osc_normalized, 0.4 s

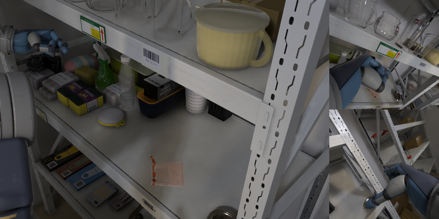R 333 -473 233, 92 34 -18, 36 -93 11, 81, tips 13 -10 103, 18 89 104, 3 90 105, -11 90 102. L 472 -38 416, 19 -96 -21, -98 -20 5, 0, tips 18 -37 68, 15 -41 105, 5 -36 63, -8 -34 56. Camera 131 -701 779, 57 57 -59, 71 -70 2

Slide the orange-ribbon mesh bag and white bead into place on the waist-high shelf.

[0.001, -0.001, -0.252, 0.000, 0.000, 0.000, -1.00, 0.000, 0.000, 0.000, 0.000, 0.000, 0.000, 0.000, 0.000, 0.000, 0.000, 0.000, 0.000, 0.002, 0.003, -0.252, 0.000, 0.000, 0.000, 1.00, 0.000, 0.000, 0.000, 0.002, 0.007, 0.000, 0.000, 0.000, 0.000, 0.000, 0.000, 0.000]
